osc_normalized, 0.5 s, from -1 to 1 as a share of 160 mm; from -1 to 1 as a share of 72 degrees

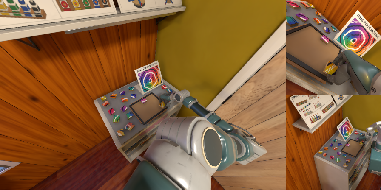R 242 -530 915, 2 -1 -100, 97 -26 2, 24, tips 15 19 125, 15 72 125, 6 45 63, -10 42 56, -22 41 51. Base. Head -53 49. Camera 96 -68 1557, 40 -52 -76, -80 -60 0

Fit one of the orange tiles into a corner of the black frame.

[0.014, 0.003, -0.007, 0.000, 0.000, 0.000, 0.81, 0.000, 0.000, 0.000, 0.000, 0.000, 0.000, 0.000, 0.000, 0.000, 0.000, 0.000, 0.000, 0.000, 0.000, 0.000, 0.000, 0.000, 0.000, 0.000, 0.000]
